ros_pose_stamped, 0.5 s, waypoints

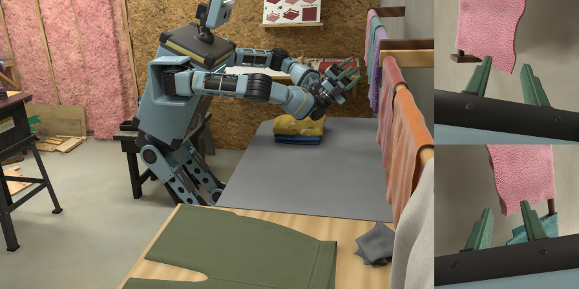R 725 1 1113, 71 28 65, -67 -1 74, 39. L 722 201 1112, 72 -24 65, 67 2 -74, 41. Base. Camera 741 -1719 1512, -31 87 -38, 95 31 -7
right_pose: {position: {x: 0.7249, y: 0.0012, z: 1.1131}, orientation: {x: 0.191, y: 0.372, z: 0.685, w: 0.596}}
right_gripper: {position: 0.0391}
left_pose: {position: {x: 0.7224, y: 0.2009, z: 1.1118}, orientation: {x: -0.205, y: 0.367, z: -0.668, w: 0.614}}
left_gripper: {position: 0.0413}
base: {forward: 0.0000, left: 0.0000, turn_left: 0.000}

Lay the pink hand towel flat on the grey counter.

right_pose: {position: {x: 0.7656, y: 0.0045, z: 1.1601}, orientation: {x: 0.179, y: 0.359, z: 0.690, w: 0.603}}
right_gripper: {position: 0.0361}
left_pose: {position: {x: 0.7734, y: 0.1980, z: 1.1480}, orientation: {x: -0.187, y: 0.356, z: -0.671, w: 0.624}}
left_gripper: {position: 0.0360}
base: {forward: 0.0001, left: 0.0001, turn_left: 0.000}
